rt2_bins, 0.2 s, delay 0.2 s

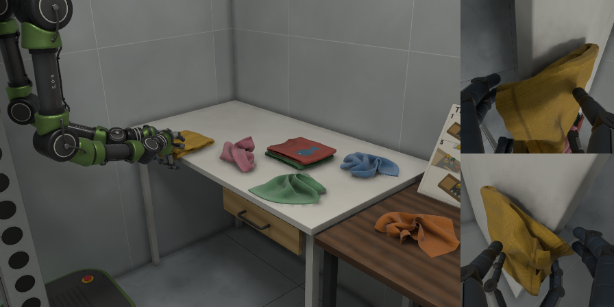R 541 -63 786, 65 37 -66, -58 -32 -75, 101, tips 0 -60 146, 12 58 147, -12 58 147. L 552 30 773, 75 -7 -66, 66 -6 75, 103, tips 0 61 146, 12 -59 146, -12 -59 146. Base. Camera -307 -1548 1479, 55 74 -38, 79 -61 -5

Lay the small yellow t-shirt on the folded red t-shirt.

0 127 128 128 128 128 128 61 128 130 128 128 126 128 128 127 128 127 128 130 128 128 128 57 128 125 128 128 131 129 128 131 128 128 128 128
